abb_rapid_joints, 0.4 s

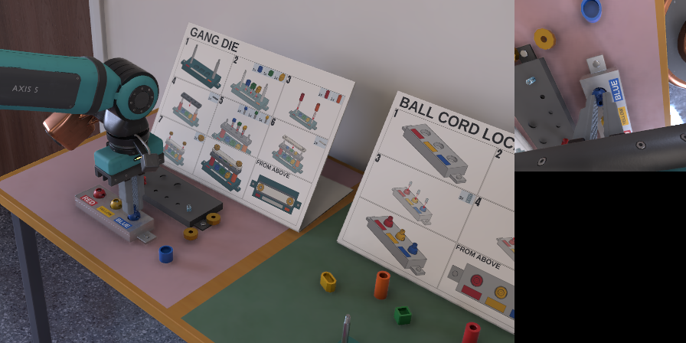R joints 22 -9 121 0 68 -92, 500 -176 50, 0 0 -100, -94 33 0, 9. Camera -413 -825 837, 77 35 -54, 43 -90 3
MoveAbsJ [21.9,-9.4,121.1,0.2,68.2,-92.5], vmax, fine, tool0;
g_MoveTo 9.2;

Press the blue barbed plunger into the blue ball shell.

MoveAbsJ [21.7,-9.0,122.4,0.1,65.7,-95.5], vmax, fine, tool0;
g_MoveTo 0.4;
